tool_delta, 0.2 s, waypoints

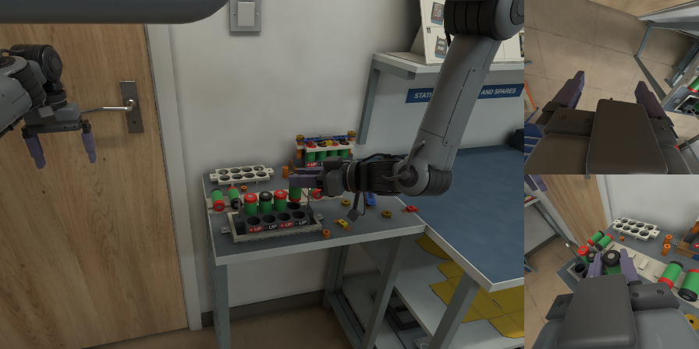R 97 385 665, -81 31 50, 53 1 85, 31. L -437 334 641, 0 100 0, 95 0 30, 94. Base. Camera 507, 1 49 87, 100 -2 0

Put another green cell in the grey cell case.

R490498502501504499469 L500500500 B500500500
